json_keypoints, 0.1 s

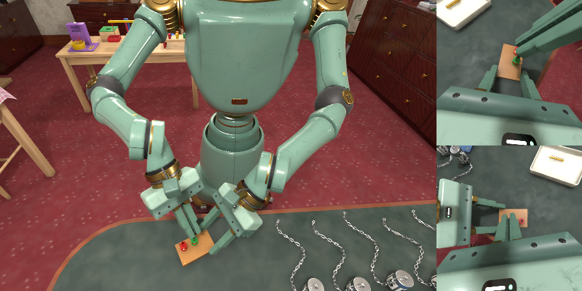R 661 -136 69, 44 37 -82, 64 -76 0, 4. L 655 -102 17, 35 -63 -70, -88 -48 -1, 49. Camera 884 -86 527, -72 1 -69, 0 100 1
{"right": {"points": [608.3, -181.1, 167.0, 652.7, -127.1, 68.7, 668.5, -145.8, 68.6]}, "left": {"points": [612.7, -27.0, 100.3, 624.3, -118.8, 16.6, 684.7, -85.8, 17.0]}}

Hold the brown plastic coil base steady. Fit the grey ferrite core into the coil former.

{"right": {"points": [608.0, -181.4, 163.3, 653.6, -128.8, 65.0, 666.8, -144.5, 64.9]}, "left": {"points": [613.0, -27.3, 99.9, 629.0, -116.5, 16.0, 680.6, -88.3, 16.4]}}
